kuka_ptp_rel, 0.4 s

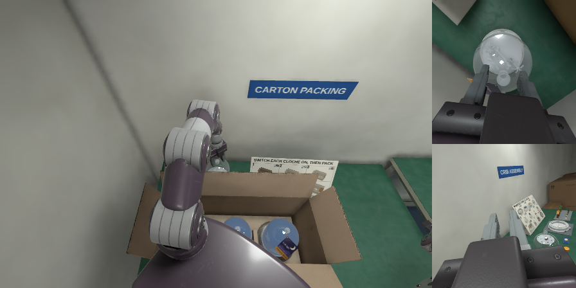R joints 30 49 30 77 -10 -76 4, 639 -472 510, 93 -33 17, -33 -94 1, 21. L joints 25 55 38 58 10 36 -147, 452 346 213, -7 -14 -99, -92 39 1, 50. Torso joints 905. Base. Head 35 52. Camera 6 43 1054, 50 35 -79, 57 -82 0

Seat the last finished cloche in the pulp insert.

L: PTP_REL {A1 -0.02, A2 0.41, A3 -0.13, A4 -0.26, A5 -0.07, A6 0.11, A7 0.08}
L: GRIP(10.0)
